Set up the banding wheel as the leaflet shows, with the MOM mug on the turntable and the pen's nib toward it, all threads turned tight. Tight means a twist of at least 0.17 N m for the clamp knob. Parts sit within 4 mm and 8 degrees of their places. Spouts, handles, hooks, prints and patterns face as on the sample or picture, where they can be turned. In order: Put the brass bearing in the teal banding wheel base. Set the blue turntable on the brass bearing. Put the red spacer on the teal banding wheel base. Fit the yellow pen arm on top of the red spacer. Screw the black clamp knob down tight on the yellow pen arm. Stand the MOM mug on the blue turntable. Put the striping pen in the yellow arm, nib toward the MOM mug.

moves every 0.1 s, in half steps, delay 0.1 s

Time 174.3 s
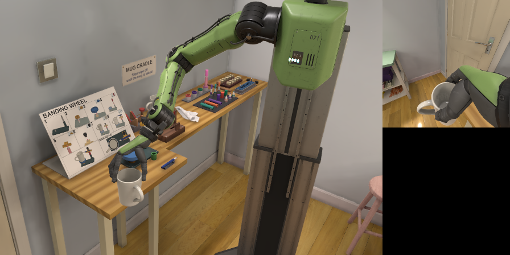C527 R459661486506585447401499487075t515505625i521597627m503593625r487591621e494594583

hold
R501498502
hold
B502500497
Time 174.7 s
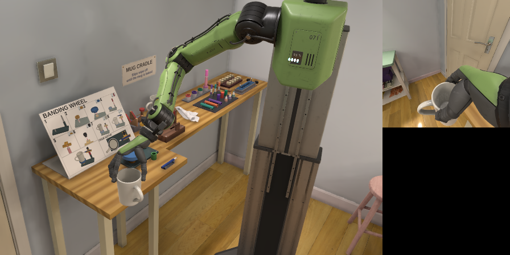C527 R459661486507585447401499487075t515505625i521597627m503593625r487591621e494594583

B509500487
B519500471
B530499455
R497500497 B538498443
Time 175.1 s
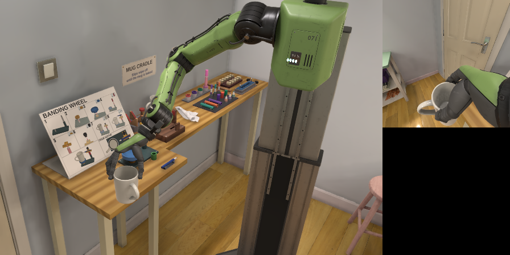C527 R454661490504584446400499492075t515505625i521597627m503593625r487591621e494594583

R497500499 B545497435
B548497431
R501498502500502500500 B549497430
B548497431
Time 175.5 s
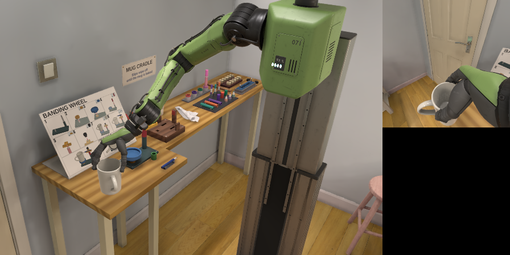C527 R438661501493585447401500512075t515505625i521597627m503593625r487591621e495593586

B544497436
B536498447
B527499461
B517499476
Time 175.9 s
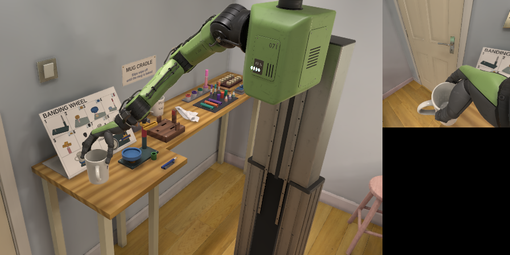C527 R425662514484585449405500530075t515505625i521597627m503593625r487591621e497594587

R504496501 B507500489
R504496499 B501500490
B499500479
R503496501 B500500462
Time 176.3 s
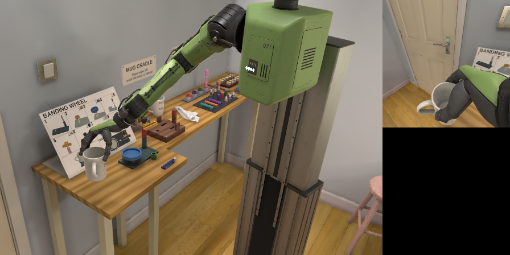C527 R424661518482585450406500534075t515505625i521597627m503593625r487591621e498594587

R501496504 B500499448
R501498504t499519499m502486500 B501499438
B501499431
B501499426
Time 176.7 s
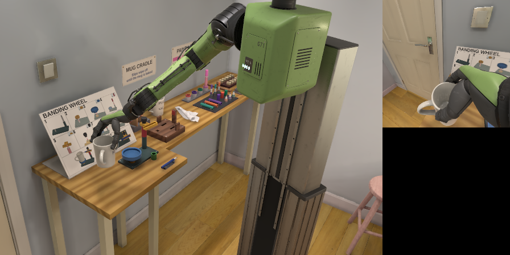C527 R428662541474585454412500548075t514505625i521597627m504594626r487591621e511594597

R502496499 B501499426
B501499429
Rt502519499 B501499435
B500499444
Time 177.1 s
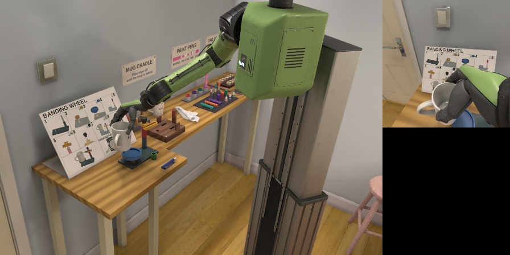C527 R439661571465585460425500566075t513505624i521596627m504594626r487591621e532593608

B500499455
B500499469
R499498496 B500499484
R498498494
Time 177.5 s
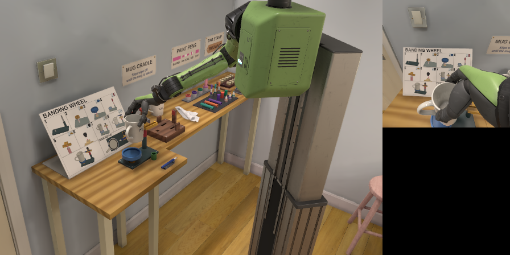C527 R448661587460585465433500575075t514505625i521596627m504593626r487591621e546593612

hold
hold
hold
Rt503519499i499495501
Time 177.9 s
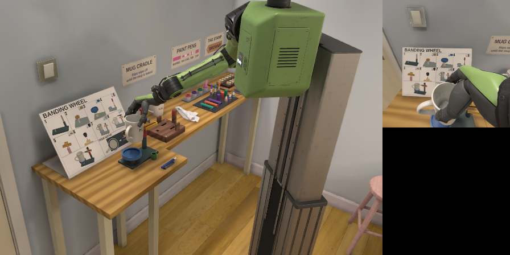C527 R448661586460585465434500575075t514505625i521596627m504593626r487591621e547594612

hold
hold
R495512491
R489526485501498502500
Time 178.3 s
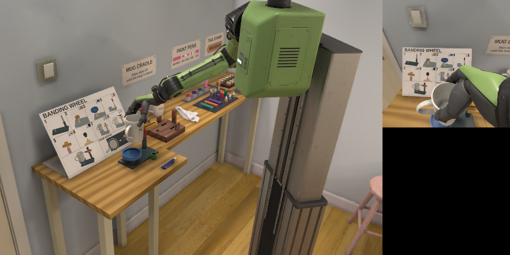C527 R448662586460585465433499575075t516505625i521597627m504593626r487591621e547594612

R485538480501496502500
R485542480501494502500
R490538484t500519499m501487499
R496528495
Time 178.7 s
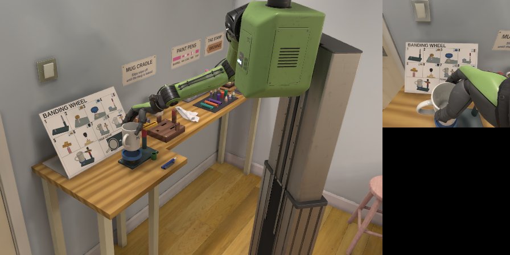C527 R445671582460584464431499573075t516505625i521597627m504593626r487591621e549606603

R500514500
hold
hold
R502506499500498500500
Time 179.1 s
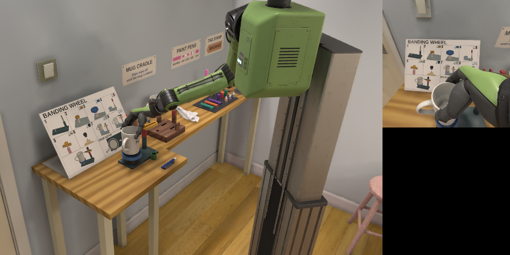C527 R444674582460584464431499572075t515505625i521597627m504593626r487591621e548609599

R502516499502498499500
R502518499
R502514499
R502508499
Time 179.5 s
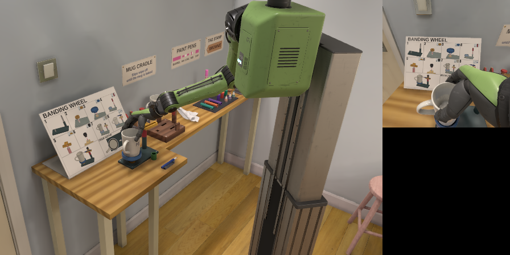C527 R445677582461585464430499572075t515505625i521597627m504593626r487591621e548611597

hold
hold
hold
R502498499t500510500i500497501m500493500
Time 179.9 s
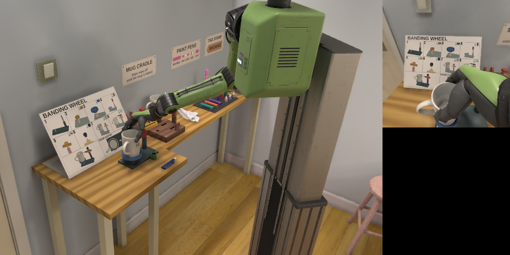C527 R445678582461585464430499572075t515505625i521597627m504593626r487591621e548612596

Rt501500500i500499500m500499500
Rt500498500i500501500m500501500r500502500
Rt500498500i500503499m501503500r500503500
Rt501498500m500505500r500505500
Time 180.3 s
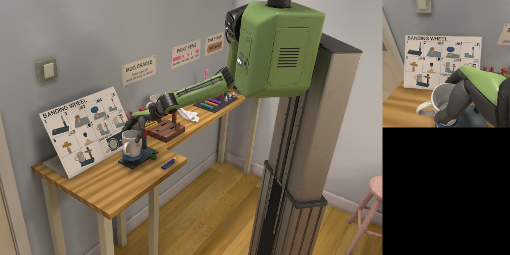C527 R445678582461585464430499572079t515502624i521597627m504594626r487592621e548612596

Rt501490500i500505499m500508500r500510500
R500502500500500500500t500487499i500508498m500509500r500512500
Rm500506499
Ri500504499m500503499
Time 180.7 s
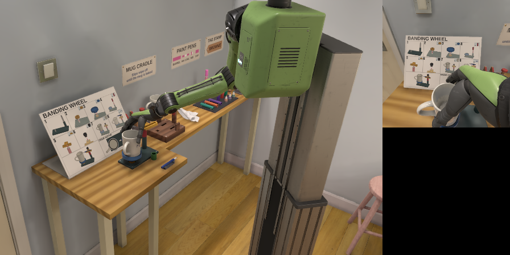C527 R445678582461585464430499572096t515491624i521603625m504604626r487604622e548612596

hold
hold
hold
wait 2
R505490503
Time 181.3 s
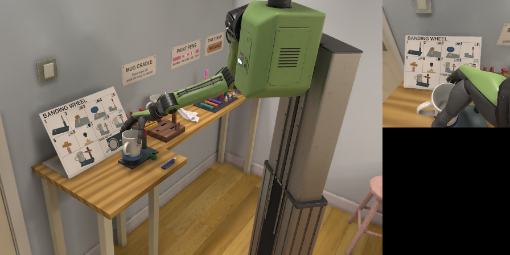C527 R445678582461585464430499572096t515488623i521605624m504605626r487606622e548612596

R512474511
R520458516501500497500
R529448518504502494500
R532452506508504491500
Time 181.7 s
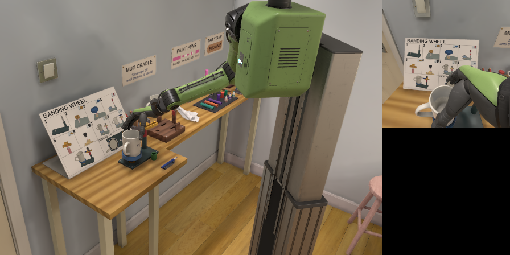C527 R447673584461585464430499572096t515488623i521605624m504605626r487606622e550606602

R532466489513508487500
R531482475520506483500
R531492466523500480500
R528498465523492480500
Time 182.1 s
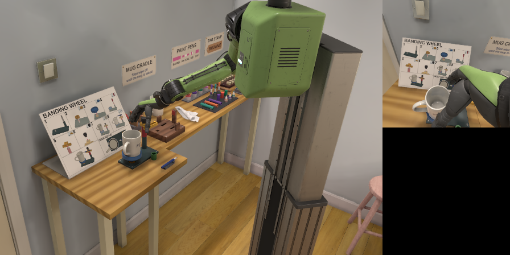C527 R454665583468591474433498574096t515488623i521605624m504605626r487606622e550600607

R525502468519484481500
R522502471518480483500
R519502475516476486500
R517502475515472489500
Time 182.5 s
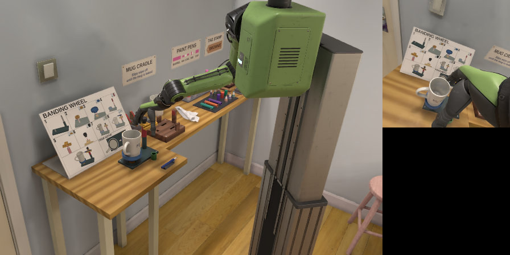C527 R460665577483598486426497567096t515488623i521605624m504605626r487606622e552607601

R515502476516472490500
R513502483512478492500
hold
hold
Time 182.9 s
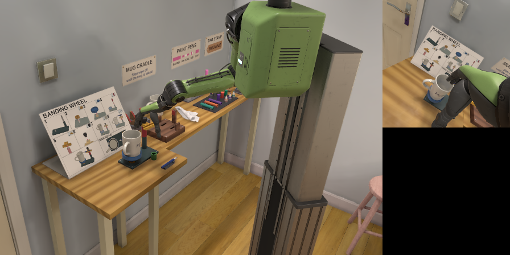C527 R463666573492600494415497552096t515488623i521605624m504605626r487606622e554609598

hold
hold
R499500498
hold
R497500499
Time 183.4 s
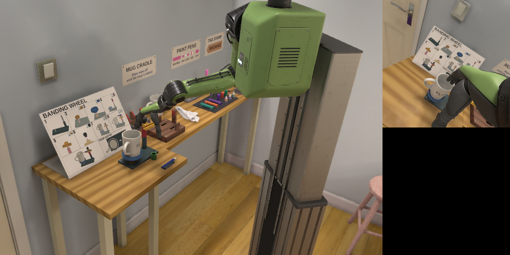C527 R463666573493600494414497551096t515488623i521605624m504605626r487606622e554610598

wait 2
R500500500
hold
Ri499500500m500494500r500499500
Ri497500500m500470495r500480500
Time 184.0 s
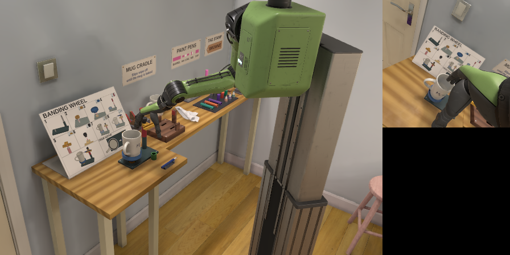C527 R463666573493600494414497551096t515488623i521605624m504605626r487606622e554610598

Ri496500500m501447475r501448487
Ri496500500m502450459r502439457
Rm500472458r503461448
Rm500493477r502488462
